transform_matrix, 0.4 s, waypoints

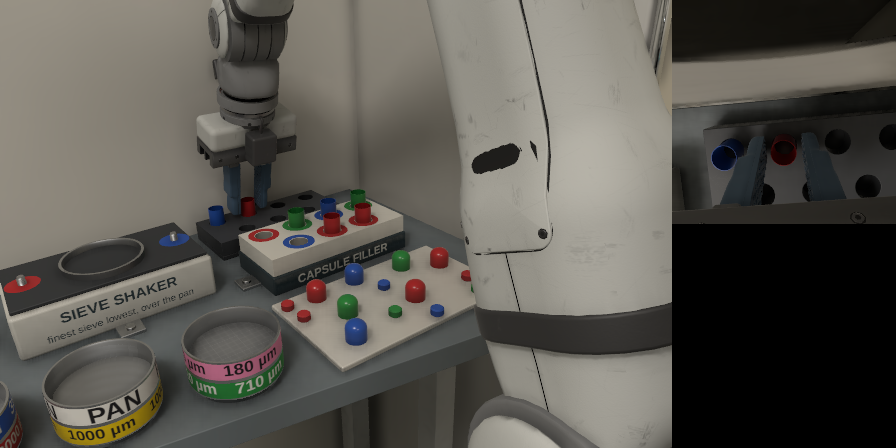R 600 -45 43, 25 1 -97, 3 -100 0, 27. Camera -38 210 305, 78 -47 -41, -54 -84 -5
matrix: 0.967 0.028 0.254 0.600 0.026 -1.000 0.010 -0.045 0.254 -0.003 -0.967 0.043; gripper: 0.027

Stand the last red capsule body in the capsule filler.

matrix: 0.967 0.028 0.255 0.600 0.026 -1.000 0.010 -0.045 0.255 -0.003 -0.967 0.043; gripper: 0.015
